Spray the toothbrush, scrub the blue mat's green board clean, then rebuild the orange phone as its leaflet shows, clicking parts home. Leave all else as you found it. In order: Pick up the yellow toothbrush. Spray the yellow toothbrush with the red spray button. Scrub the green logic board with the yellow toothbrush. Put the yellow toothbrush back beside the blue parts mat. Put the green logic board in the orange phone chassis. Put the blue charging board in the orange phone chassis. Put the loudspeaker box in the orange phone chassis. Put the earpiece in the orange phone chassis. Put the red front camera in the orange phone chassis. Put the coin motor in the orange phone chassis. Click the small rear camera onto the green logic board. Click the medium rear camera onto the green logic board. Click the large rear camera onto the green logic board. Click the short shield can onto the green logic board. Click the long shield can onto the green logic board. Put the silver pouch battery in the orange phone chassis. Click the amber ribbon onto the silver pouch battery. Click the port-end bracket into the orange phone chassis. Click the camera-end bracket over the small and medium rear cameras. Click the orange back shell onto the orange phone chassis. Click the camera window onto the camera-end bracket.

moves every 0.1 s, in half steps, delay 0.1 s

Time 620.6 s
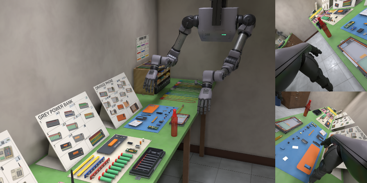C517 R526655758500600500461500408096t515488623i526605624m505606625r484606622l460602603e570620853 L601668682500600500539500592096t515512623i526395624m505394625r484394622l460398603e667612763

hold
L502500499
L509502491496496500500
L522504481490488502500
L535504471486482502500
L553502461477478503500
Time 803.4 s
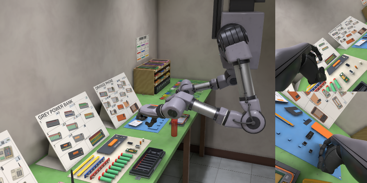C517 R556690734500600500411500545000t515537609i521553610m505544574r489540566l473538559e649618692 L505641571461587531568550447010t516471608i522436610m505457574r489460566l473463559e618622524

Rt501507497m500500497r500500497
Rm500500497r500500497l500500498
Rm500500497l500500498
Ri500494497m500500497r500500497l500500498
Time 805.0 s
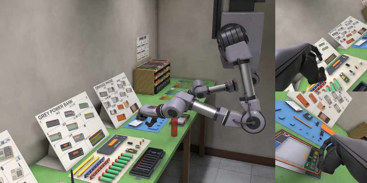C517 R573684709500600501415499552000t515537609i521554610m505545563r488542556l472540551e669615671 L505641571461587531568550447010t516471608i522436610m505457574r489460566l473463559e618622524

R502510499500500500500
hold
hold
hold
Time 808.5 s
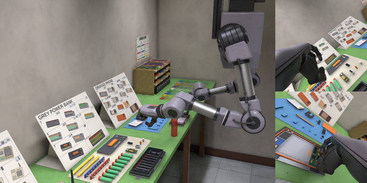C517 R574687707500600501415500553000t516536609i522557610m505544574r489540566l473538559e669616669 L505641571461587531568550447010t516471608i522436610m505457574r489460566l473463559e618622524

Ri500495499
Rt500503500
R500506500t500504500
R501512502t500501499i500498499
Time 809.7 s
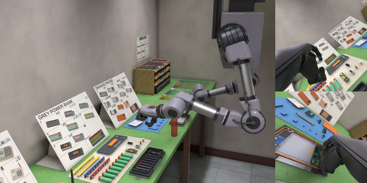C517 R574690708499600500415499553000t514541606i521548608m505544568r489540560l473538555e668616669 L505641571461586531568550447010t516471608i522436610m505457574r489460566l473463559e618622524

R502486499m500500497l500501498
R500484500t504511495i500491494m500500497r500501498l500501498
Rt504510495m500501498
Ri499492494l500501499
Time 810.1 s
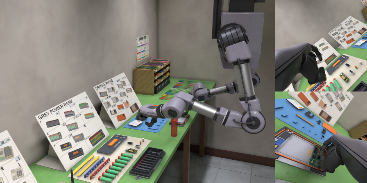C517 R574687707500600500415500553000t513542607i521548609m505544564r488541557l473539553e669616669 L505641571461587531568550447010t516471608i522436610m505457574r489460566l473463559e618622524

Rt503509496i499492495r500501500
Rm500500501r500500501l500501500
Rr500500501
Rt503504498i500497497m500501498r500501498l500501498
Rt502500500i500501500m500500498r500501498l500501499
Rm500499502r500499502l500499502
R499492503500502500500t501499499i500501499m500499504
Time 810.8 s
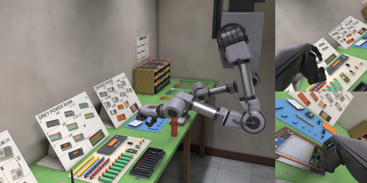C517 R574687707500600500415500553000t514541608i521550609m505545562r488543555l472540550e669616669 L505641571461587531568550447010t516471608i522436610m505457574r489460566l473463559e618622524

R497476503500506500500t500496500i500505500m500500506r500499505l500499504
R492468506500518500500t500492500i501510500m500499507r500499506l500499505
R484474514500536500500t500491501i501510501m500499508r500499506l500499505
R476486519500550500500r500499505l500499504
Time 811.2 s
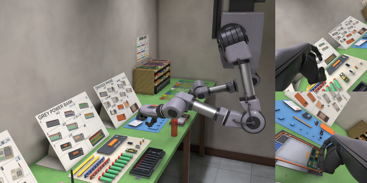C517 R573683708500600500419500558000t514537608i522555609m505544569r488541561l473539555e669616669 L505641571461586531568550447010t516471608i522436610m505457574r489460566l473463559e618622524

R472494521500556500500
R472498521500558500500t501500500
R472500521501560497500
R473498523501560497500i500499500
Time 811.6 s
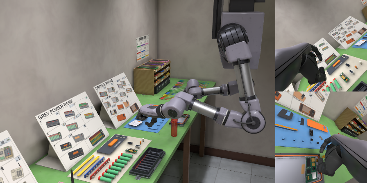C517 R568681713499600500448500585007t515531609i522562610m505543574r489540566l473538559e658621664 L505641571461587531568550447010t516471608i522436610m505457574r489460566l473463559e618622524

R472498521500560500500
R473498523500558500500
R473498523502558499500
R472498521501558497500
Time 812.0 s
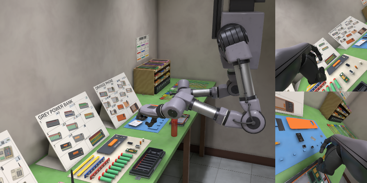C517 R563681717499600500489500599005t515532609i522561610m505543574r489540566l473538559e642626663 L505641571461587531568550447010t516471608i522436610m505457574r489460566l473463559e618622524

R472500521499560498500
R472500521500558500500
R475502522502554499500
R481508517501542497500
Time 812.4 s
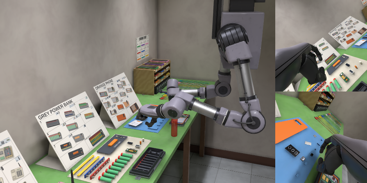C517 R557680722499600500532500595005t515532609i522561610m505543574r489540566l473538559e625628666 L505641571461586531568550447010t516471608i522436610m505457574r489460566l473463559e618622524

R487514510499526498500
R494516505500514500500
R499514503
R500508500
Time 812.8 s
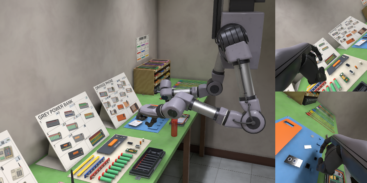C517 R554683725500600500552500585005t515532609i522561610m505543574r489540566l473538559e615627669 L505641571461586531568550447010t516471608i522436610m505457574r489460566l473463559e618622524

R500504500
hold
hold
hold
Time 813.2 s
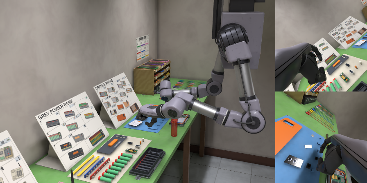C517 R554684725500600501552500585005t515532609i522561610m505543574r489540566l473538559e615627669 L505641571461587531568550447010t516471608i522436610m505457574r489460566l473463559e618622524

R500514500500498500500
R498526501500496500500
R500528500500496500500
R500520500
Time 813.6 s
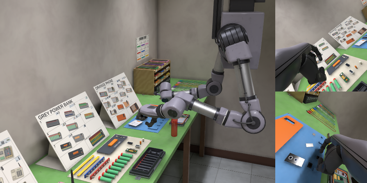C517 R554688725500600500551500586005t515532609i522561610m505543574r489540566l473538559e614627669 L505641571461587531568550447010t516471608i522436610m505457574r489460566l473463559e618622524

R500514500500498500500
hold
R500502500
hold
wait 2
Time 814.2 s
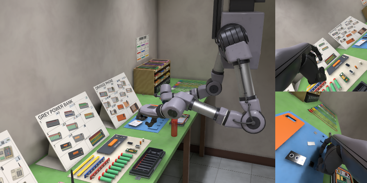C517 R554690725500600500550500587005t515532609i522561610m505543574r489540566l473538559e614627669 L505641571461587531568550447010t516471608i522436610m505457574r489460566l473463559e618622524

Rt500501500i500498500
Rt500504500i499495500
Ri499494500
Rt500504500i499494500
Rt500503500i499494500
Rt500500499i500497500
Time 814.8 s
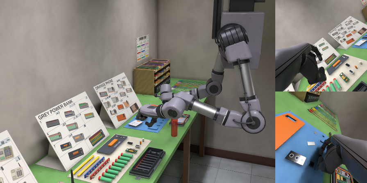C517 R554690725500600500550500587000t515535609i522555610m505543574r489540566l473538559e614627669 L505641571461587531568550447010t516471608i522436610m505457574r489460566l473463559e618622524

Rt501501498i500497497m500500499
Rt501505497i500496496m500500497r500500497l500500498
Rt501506497i500495496
Rt501507497m500500497r500500497l500500497
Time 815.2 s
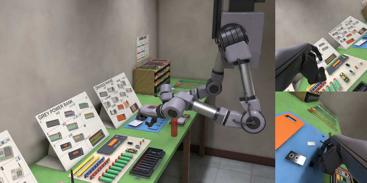C517 R554690725500600500550500587000t515534608i521553610m505543573r489540565l473538559e614627669 L505641571461587531568550447010t516471608i522436610m505457574r489460566l473463559e618622524

Rm500500497r500500497
Rm500500497l500500498
Rm500500497r500500497l500500498
R500496500
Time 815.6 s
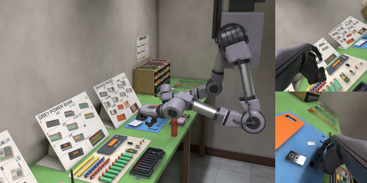C517 R554690725500600500550500587000t515535608i521554610m505543569r489540561l473538556e614627669 L505641571461587531568550447010t516471608i522436610m505457574r489460566l473463559e618622524

R500484500m500500497r500501497l500501498
R504470498
R521464482500502500500m500500497r500501498l500501498
R538468463
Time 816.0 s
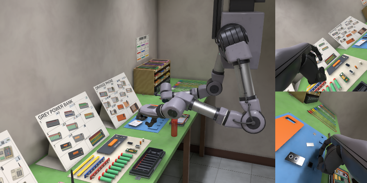C517 R554687725500600501550500587000t515535608i521554610m505543566r488541558l473539553e615627668 L505641571461586531568550447010t516471608i522436610m505457574r489460566l473463559e618622524

R553484448497504499500m500501498r500501499l500501498
R560498443
R557506446500504500500
R552510450
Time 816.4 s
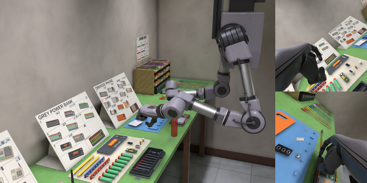C517 R564682715500600500552500586000t515535608i521554610m505544563r488542557l472540551e626628661 L505641571461587531568550447010t516471608i522436610m505457574r489460566l473463559e618622524

R536516467
R517518484499502498500
R505514496
R502510499
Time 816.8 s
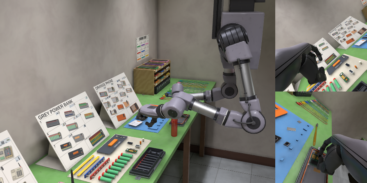C517 R572685708500600500553500585000t515535608i521554610m505544563r488542556l472540551e633627654 L505641571461587531568550447010t516471608i522436610m505457574r489460566l473463559e618622524

hold
R500502500
hold
hold
hold
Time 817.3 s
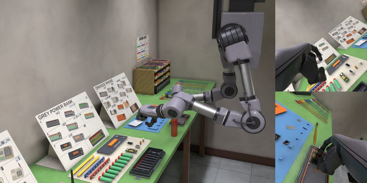C517 R572687708501600500554500584000t515535608i521554610m505544563r488542556l472540551e633627654 L505641571461587531568550447010t516471608i522436610m505457574r489460566l473463559e618622524

R502508504
R502514505
R502512504
R498506501
hold
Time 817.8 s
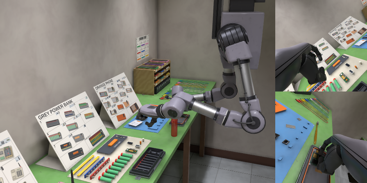C517 R572689708501600500553500585000t515535608i521554610m505544563r488542556l472540551e633627655 L505641571461587531568550447010t516471608i522436610m505457574r489460566l473463559e618622524

hold
hold
Rt501504499i500497499
Rt499500500i500499500
Rt500499500i500501500
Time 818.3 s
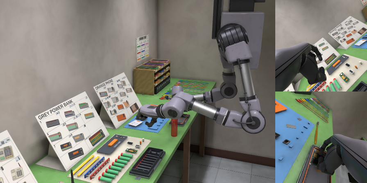C517 R572689708500600500553500584000t515535608i521554610m505544563r488542556l472540551e632628655 L505641571461587531568550447010t516471608i522436610m505457574r489460566l473463559e618622524

hold
Rt500498500i500502500
Rt500496500i500507500m500499505r500499504l500499504
Rt500497500m500499507r500498506
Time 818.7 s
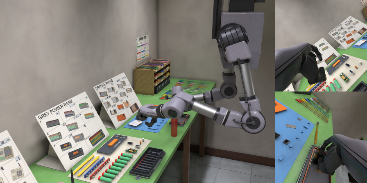C517 R572689708500600500553500584001t515534609i522555610m505544563r488542556l472540551e632628655 L505641571461587531568550447010t516471608i522436610m505457574r489460566l473463559e618622524

Rt500499500m500499507r500498507l500499505
Rt500501500m500500506r500499505l500499504
Rr500500503l500499504
Rr500500502
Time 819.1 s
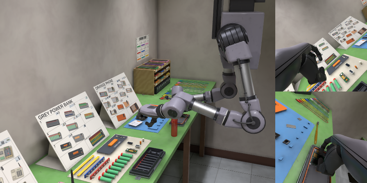C517 R572689708500600500553500584006t515531609i522561610m505543571r489540564l473538557e632628655 L505641571461587531568550447010t516471608i522436610m505457574r489460566l473463559e618622524

R500496500m500500501
R500492500
R502490499
R500492500
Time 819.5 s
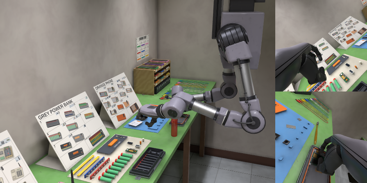C517 R572688708501600500553500584005t515532609i522561610m505543574r489540566l473538559e633627655 L505641571461587531568550447010t516471608i522436610m505457574r489460566l473463559e618622524

R500496500
hold
hold
Rt501502500i500498500
Rt501505500i500495500
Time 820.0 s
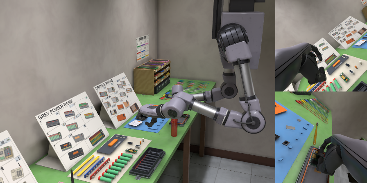C517 R572687708500600500554500584005t515532609i522561610m505543574r489540566l473538559e633627655 L505641571461587531568550447010t516471608i522436610m505457574r489460566l473463559e618622524

Ri499495500
Rt500504500i500495500
Rt500503500i500494500
R499502498t500503500i500494500
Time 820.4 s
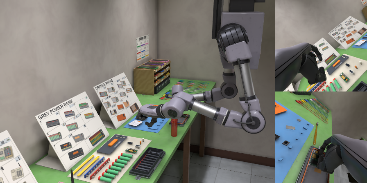C517 R572687708501600500554500584000t516537609i522556610m505543574r489540566l473538559e633627655 L505641571461587531568550447010t516471608i522436610m505457574r489460566l473463559e618622524

R499506498t500504500
R500512500t500504499i500498499
R500514500t500500499i500498499
R500514500t500502498i500496497m500500499r500500499l500500499
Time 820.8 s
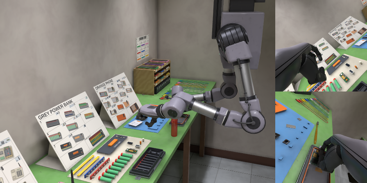C517 R572689708501600500553500584000t515540608i521551610m505543574r489540566l473538559e633627655 L505641571461587531568550447010t516471608i522436610m505457574r489460566l473463559e618622524

R502514499t501506497i499492496m500500497r500500497l500500498
R501514497t502512495i499489493l500500497
R501514497500500500500t503513494i499488492m500500497r500500497
R501512497m500500497r500500497l500500498
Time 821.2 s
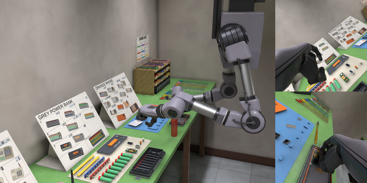C517 R572690708500600500554500584000t515540607i521549609m505543571r489540563l473538557e632627655 L505641571461586531568550447010t516471608i522436610m505457574r489460566l473463559e618622524

R503504497m500500497l500500498
R503494497m500500497r500500497l500500498
R502488499m500500497l500501498
R500486500m500500497r500501497l500501498
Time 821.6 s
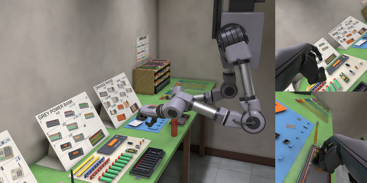C517 R572689708500600500554500584000t515540608i521549609m505543567r489540560l473538554e633628654 L505641571461587531568550447010t516471608i522436610m505457574r489460566l473463559e618622524

Rm500500497l500501498
R500498500m500501498r500501498l500501498
Rm500501498r500501499
Rm500501499r500501499l500501499
R500496500m500501499r500501499
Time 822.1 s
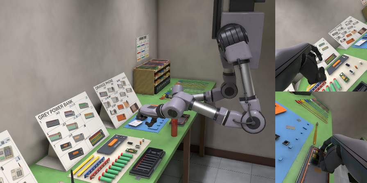C517 R572687708500600500554500584000t515540608i521549609m505544564r488541557l472539551e633627654 L505641571461587531568550447010t516471608i522436610m505457574r489460566l473463559e618622524

R496484502t502507496i500494495m500500502r500500502l500500501
R489472505t501497500i501505499m500499507r500499505l501498505
R465474515500502500500t500490502i501513500m500499507r500499505l500499506
R440484529t500488502i501513501m500500506r500499506l500499505
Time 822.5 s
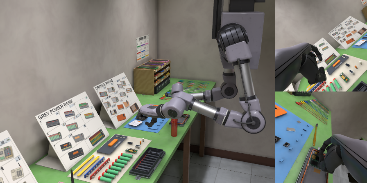C517 R571684709500600500554500584000t515540607i521550608m505544566r488542558l473539553e632628655 L505641571461587531568550447010t516471608i522436610m505457574r489460566l473463559e618622524

R424492536500504500500t500492500m500500505r500499505l500499504
R420498538500504500500m500500504r500499504
R427504532500504500500
R436510528
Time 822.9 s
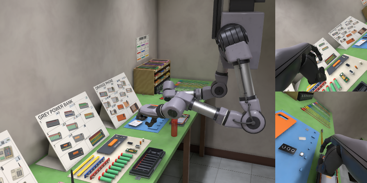C517 R557682715500600500556500583009t515530608i522563609m505544573r489540565l473538559e618627662 L505641571461586531568550447010t516471608i522436610m505457574r489460566l473463559e618622524

R456516519
R479518512
R495516502
R500510500
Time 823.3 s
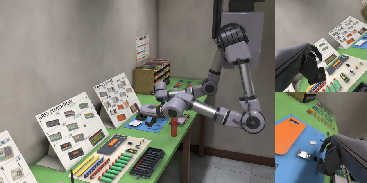C517 R547685720500600500557500582009t515529608i522563610m505544574r489540566l473537559e607626666 L505641571461586531568550447010t516471608i522436610m505457574r489460566l473463559e618622524

hold
hold
R500500500
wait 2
R500514500
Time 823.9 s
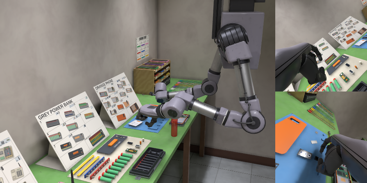C517 R547686720500600500556500583009t515529608i522563610m505544574r489540566l473537559e607626666 L505641571461587531568550447010t516471608i522436610m505457574r489460566l473463559e618622524

R498528501
R500528500
R500522500
R500514500
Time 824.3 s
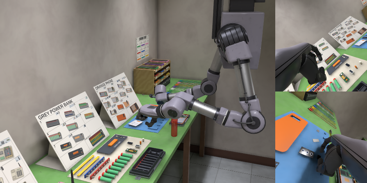C517 R547691720500600500556500583009t515529608i522563610m505544574r489540566l473537559e605625666 L505641571461587531568550447010t516471608i522436610m505457574r489460566l473463559e618622524

R500508500
hold
hold
Rt500503501i500499501
Rt500507501i500496501
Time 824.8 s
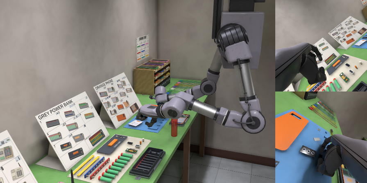C517 R547693720500600500556500583009t515529608i522563609m505544574r489540566l473537559e605625666 L505641571461586531568550447010t516471608i522436610m505457574r489460566l473463559e618622524

Rt500506500i500495500
Ri499495500
Ri499495500
Rt500497500i500499500
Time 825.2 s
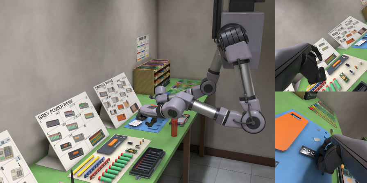C517 R547692720500600500556500583001t515535608i522559610m505544574r489540566l473537559e605625666 L505641571461586531568550447010t516471608i522436610m505457574r489460566l473463559e618622524

Rt501500499i500498498m500500498r500500499l500500499
Rt501502498i500498498m500500497r500500497l500500497
R499502498t501504499i500496499m500500497
Rt500503499i500496499m500500497r500500497l500500497
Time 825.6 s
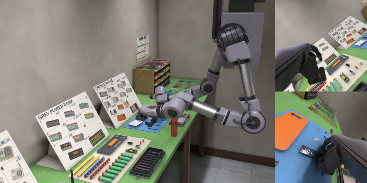C517 R547693720500600500556500583002t516534607i522558609m505544572r489540565l473537558e605625666 L505641571461587531568550447010t516471608i522436610m505457574r489460566l473463559e618622524

Rm500500497r500500497l500500498
Rm500500497l500500498
Rm500500497r500500497l500501498
R499498498m500500497r500501498
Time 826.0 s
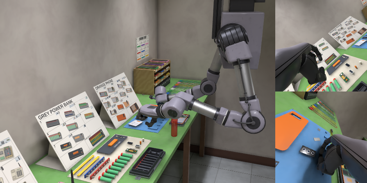C517 R547693720500600500556500583001t515534608i522557609m505544568r489540560l473537555e605625666 L505641571461586531568550447010t516471608i522436610m505457574r489460566l473463559e618622524

R499484498
R504468498t501504499m500501498r500501499l500501499
R519454494
R537450484500498500500r500501499l500501499
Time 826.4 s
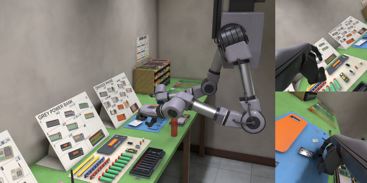C517 R548688720500600500556500583001t515534608i522557609m505544565r488541558l473539553e606625666 L505641571461586531568550447010t516471608i522436610m505457574r489460566l473463559e618622524

R558470472
R571492464500496500500
R573506463
R567512468
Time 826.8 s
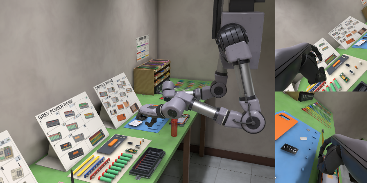C517 R560683713500600500554500584001t515534608i522557609m505545565r488542558l472540552e619628661 L505641571461587531568550447010t516471608i522436610m505457574r489460566l473463559e618622524

R546516480500498500500
R526518489
R508516494
R501510497
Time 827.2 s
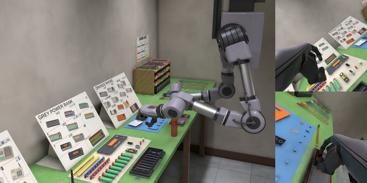C517 R569686709500600500553500584001t515534608i522557609m505545565r488542558l472540552e630628656 L505641571461587531568550447010t516471608i522436610m505457574r489460566l473463559e618622524

hold
hold
hold
R499508503
R500516504
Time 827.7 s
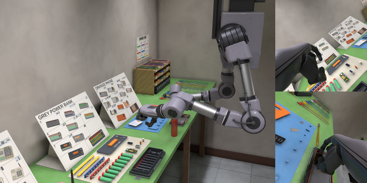C517 R569687709500600500554500584001t515534608i522557609m505545565r488542558l472540552e630628656 L505641571461587531568550447010t516471608i522436610m505457574r489460566l473463559e618622524

R499514503
R500506500
hold
hold
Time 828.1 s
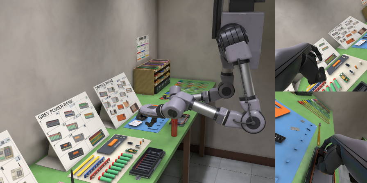C517 R568689710500600500554500584001t515534608i522557609m505545565r488542558l472540552e629628656 L505641571461587531568550447010t516471608i522436610m505457574r489460566l473463559e618622524

Rt500502499i500498499
Rt500501500i500499500
Rt500499500i500501500
hold
Rt500498500i500502500
